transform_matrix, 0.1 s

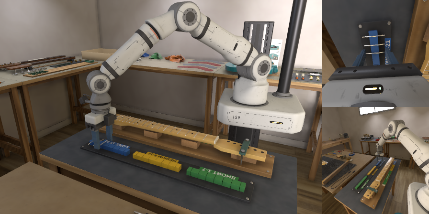R 514 -483 31, 0 -1 -100, -99 14 0, 57. Base. Camera 1168 -18 456, -88 -32 -35, -35 94 0
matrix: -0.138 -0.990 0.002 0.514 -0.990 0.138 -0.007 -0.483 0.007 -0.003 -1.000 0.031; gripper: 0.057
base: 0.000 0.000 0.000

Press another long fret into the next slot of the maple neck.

matrix: -0.138 -0.990 -0.006 0.502 -0.990 0.138 -0.004 -0.486 0.004 0.005 -1.000 0.057; gripper: 0.049
